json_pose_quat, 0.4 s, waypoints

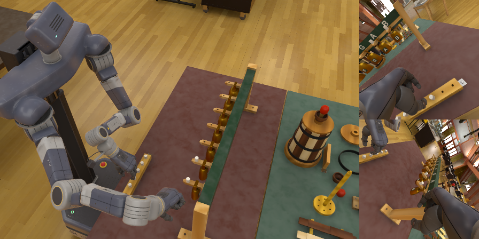R 639 -301 304, 34 1 -94, -3 100 0, 18, tips 15 24 125, 15 70 125, 6 43 74, -10 40 66, -22 39 60. L 363 -141 116, 0 0 -100, -100 0 0, 15, tips 15 -25 124, 15 -68 125, 6 -43 74, -10 -40 66, -21 -39 59. Base. Camera 815 -703 1256, -24 62 -75, 93 36 0
{"right": {"position": [0.639, -0.301, 0.304], "rotation": [0.170, -0.017, 0.985, 0.003], "gripper": 0.018, "thumb": [0.015, 0.024, 0.125], "index": [0.015, 0.070, 0.125], "middle": [0.006, 0.043, 0.074], "ring": [-0.010, 0.040, 0.066], "little": [-0.022, 0.039, 0.060]}, "left": {"position": [0.363, -0.141, 0.116], "rotation": [0.000, 0.707, -0.708, 0.001], "gripper": 0.015, "thumb": [0.015, -0.025, 0.124], "index": [0.015, -0.068, 0.125], "middle": [0.006, -0.043, 0.074], "ring": [-0.010, -0.040, 0.066], "little": [-0.021, -0.039, 0.059]}, "base": [0.000, 0.000, 0.000]}

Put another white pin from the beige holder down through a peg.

{"right": {"position": [0.639, -0.301, 0.305], "rotation": [0.171, -0.017, 0.985, 0.002], "thumb": [0.016, 0.023, 0.125], "middle": [0.006, 0.044, 0.074], "ring": [-0.010, 0.040, 0.065], "little": [-0.021, 0.039, 0.059]}, "left": {"position": [0.365, -0.141, 0.064], "rotation": [0.000, 0.707, -0.708, 0.000], "little": [-0.021, -0.040, 0.059]}}
